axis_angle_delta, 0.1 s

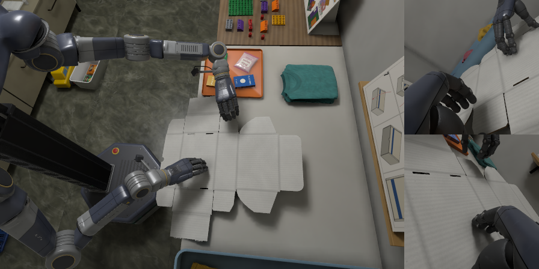R 515 -43 16, 27 5 -96, 74 63 25, 96, tips 15 -16 120, 21 106 124, 4 107 126, -13 107 122, -28 104 102. L 646 188 71, 30 -45 -84, -3 88 -48, 45, tips 15 -17 124, 21 -77 125, 4 -77 125, -12 -77 122, -28 -80 109. Base. Camera 654 -251 901, -11 38 -92, 99 9 -8

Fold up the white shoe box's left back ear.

right position: 0.2 -0.2 -1.0; rotation: 0.17 0.84 0.52 0.2; thumb: 0.0 0.0 0.0; index: 0.0 0.0 0.0; middle: 0.0 0.2 0.0; ring: 0.0 -0.1 0.0; little: 0.0 0.0 0.0
left position: 0.9 -0.7 -2.6; rotation: 0.32 0.01 -0.95 0.4; gripper: 4.5; thumb: 0.0 0.0 0.0; index: 0.0 0.0 0.0; middle: 0.0 0.0 0.0; ring: 0.0 0.0 0.0; little: 0.0 0.0 0.0
base: 0.0 0.0 0.0
